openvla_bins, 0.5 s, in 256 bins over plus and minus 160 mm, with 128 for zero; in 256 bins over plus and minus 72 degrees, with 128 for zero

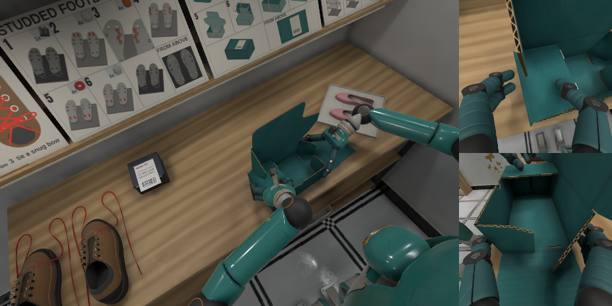R 296 21 891, -72 66 21, -50 -70 50, 126, tips 0 -77 144, 12 78 144, -12 77 144. L 126 102 789, -12 -15 98, 96 -26 8, 65, tips 0 41 145, 12 -41 147, -12 -41 147. Base. Camera 1636, -10 -54 -84

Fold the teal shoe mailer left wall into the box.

128 129 128 128 128 128 255 128 123 125 128 133 126 128 131 127 129 127 128 128 128 128 112 128 123 128 128 133 128 128 132 128 128 128 128
